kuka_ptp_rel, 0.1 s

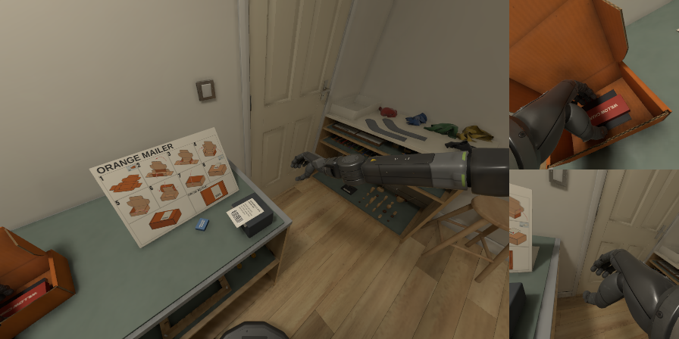R joints 111 44 -134 95 5 -11 131, 601 -164 957, 23 46 -86, 94 12 32, 44, tips 15 17 124, 21 77 126, 4 76 125, -12 77 121, -28 79 109. L joints 98 130 -115 112 57 -38 47, 199 629 859, 11 -10 -99, -68 -74 0, 64, tips 15 -7 125, 21 -86 126, 4 -86 125, -13 -86 122, -27 -88 109. Torso joints 295. Base. Head 0 38. Camera 95 2 1396, 76 0 -65, 0 -100 0

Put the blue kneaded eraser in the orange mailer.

R: PTP_REL {A1 -0.19, A2 -0.01, A3 0.10, A4 -0.08, A5 -0.07, A6 -0.01, A7 0.00}
R: GRIP(44.2)
L: PTP_REL {A1 -0.85, A2 0.87, A3 2.19, A4 1.30, A5 1.35, A6 -1.32, A7 -0.67}
L: GRIP(63.9)
